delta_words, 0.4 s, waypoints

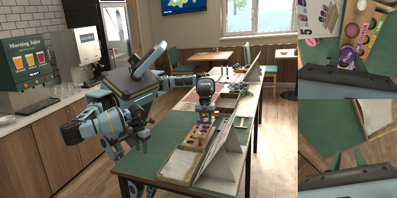R -113 636 1047, -1 100 0, 75 1 -66, 41. L 276 650 1313, 0 100 1, -88 0 47, 40. Base. Camera 769, -4 33 94, 99 12 0

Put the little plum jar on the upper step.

R right 0 tipright 1 L down 12 close 6 B500500500
